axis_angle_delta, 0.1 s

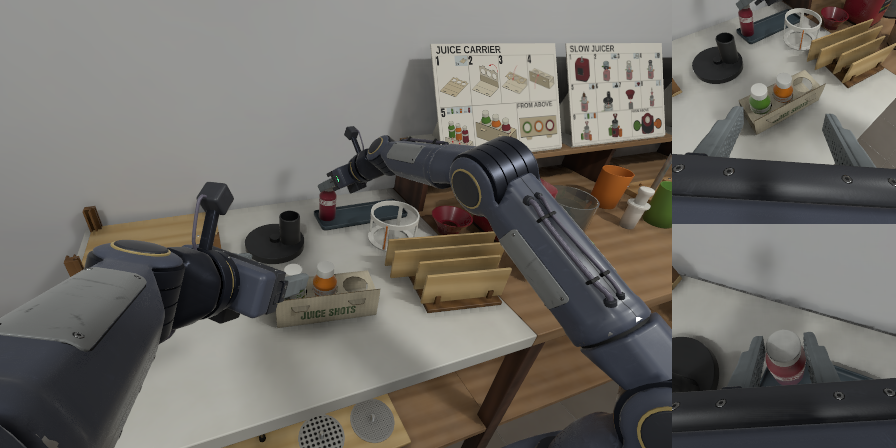R 823 -221 110, 76 17 -63, 22 -98 0, 39. L 449 105 233, 46 -70 -55, -84 -54 0, 80. Base. Camera 91 246 569, 69 -46 -56, -53 -84 5

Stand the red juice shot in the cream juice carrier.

right position: 0.0 0.1 0.0; gripper: 0.5
left position: 0.0 0.0 0.0
base: 0.0 0.0 0.0
